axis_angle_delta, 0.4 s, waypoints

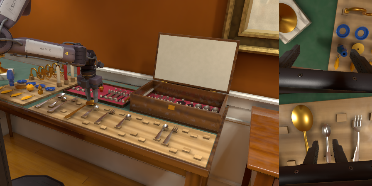R 247 -313 74, 14 -2 -99, 0 -100 2, 30. L 295 362 205, 14 5 -99, 3 -100 -5, 110. Base. Camera -554 -937 495, 85 40 -36, 44 -89 5

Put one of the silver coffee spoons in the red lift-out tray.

right position: -3.0 -0.4 0.0; rotation: 0.67 0.74 -0.05 1.8
left position: 0.0 0.0 0.0
